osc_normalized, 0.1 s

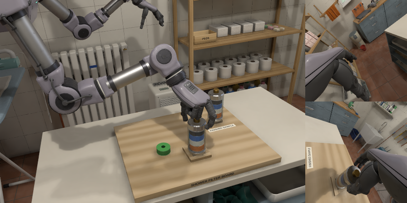R 504 -354 151, -1 0 -100, 65 -76 0, 62, tips 15 8 124, 24 85 125, 5 85 125, -12 42 56, -27 39 51. L 592 425 295, 0 0 -100, -100 0 0, 96, tips 15 12 123, 26 -105 124, 5 -106 125, -16 -106 122, -40 -102 103. Base. Camera 212 -986 593, 21 86 -47, 96 -28 -8

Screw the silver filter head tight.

[0.000, 0.000, 0.000, -0.003, -0.003, 0.311, -0.24, 0.001, 0.010, 0.000, 0.002, -0.012, 0.000, 0.000, -0.010, 0.000, 0.000, 0.002, 0.011, 0.000, 0.002, 0.011, 0.000, 0.000, 0.000, 0.000, 0.000, 0.000, -1.00, 0.000, 0.000, 0.000, 0.000, 0.000, 0.000, 0.000, 0.000, 0.000, 0.000, 0.000, 0.000, 0.000, 0.000, 0.000, 0.000, 0.000, 0.000]
